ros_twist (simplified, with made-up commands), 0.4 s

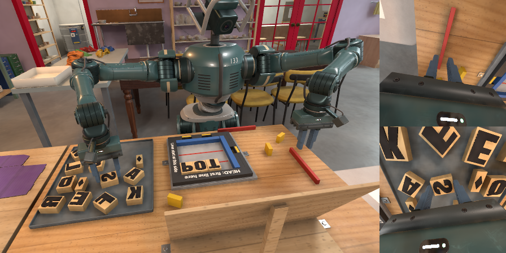R 458 -427 33, 0 0 -100, 26 -96 0, 49. L 459 210 75, 0 0 -100, -5 -100 0, 22. Base. Camera 978 -230 482, -86 10 -50, 13 99 -2

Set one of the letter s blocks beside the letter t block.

right_twist: {linear: {x: -0.001, y: 0.003, z: 0.041}, angular: {x: -0.01, y: 0.00, z: -0.02}}
right_gripper: {position: 0.042}
left_twist: {linear: {x: 0.000, y: 0.000, z: 0.000}, angular: {x: 0.00, y: 0.00, z: 0.00}}
left_gripper: {position: 0.022}
cmd_vel: {linear: {x: 0.000, y: 0.000}, angular: {z: 0.000}}
